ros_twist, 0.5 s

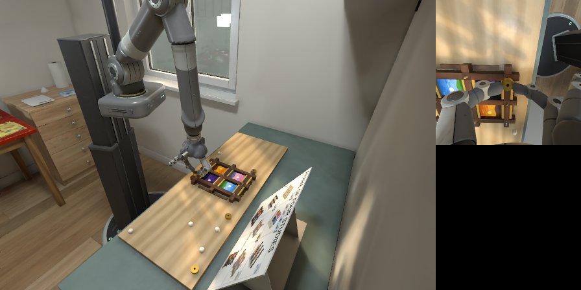R 383 -128 81, 0 0 -100, -92 39 0, 17, tips 0 -22 158, 30 125 156, 0 18 161, -30 126 156. Base. Camera 622 -885 729, -15 83 -54, 98 19 1

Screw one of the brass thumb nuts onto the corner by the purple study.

twist: {linear: {x: 0.001, y: -0.001, z: -0.025}, angular: {x: 0.00, y: 0.00, z: 0.00}}
gripper: {position: 0.002}
thumb: {thumb_x: 0.000, thumb_y: 0.000, thumb_z: 0.000}
index: {index_x: 0.000, index_y: 0.002, index_z: -0.002}
middle: {middle_x: 0.000, middle_y: 0.000, middle_z: 0.000}
ring: {ring_x: 0.000, ring_y: 0.000, ring_z: 0.000}
cmd_vel: {linear: {x: 0.000, y: 0.000}, angular: {z: 0.000}}
